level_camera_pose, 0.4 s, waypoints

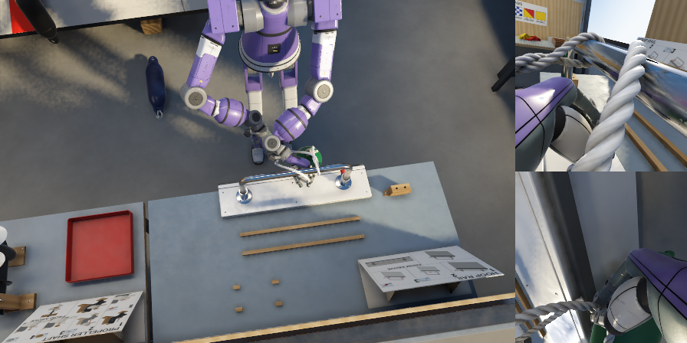R 63 1638 712, 79 -3 -61, -11 98 -19, 0, tips 15 41 123, 21 50 125, 4 47 124, -12 47 122. L 147 1576 565, 19 66 -73, -98 21 -6, 15, tips 15 -32 124, 21 -62 126, 4 -61 126, -12 -61 122. Base. Camera 1689, -3 93 37, 100 3 0
R516910428579497439489598481000t500500500i500500500m500500500r500500500 L537894391519566427402521494015t500500500i500500500m500500500r500500500 B500500500

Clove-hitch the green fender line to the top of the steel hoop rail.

R516909428580497439489598481000t507541475i497474485m501491493r499500500 L537894391520566428403521492000t500493500i500509500m500509500r500508500
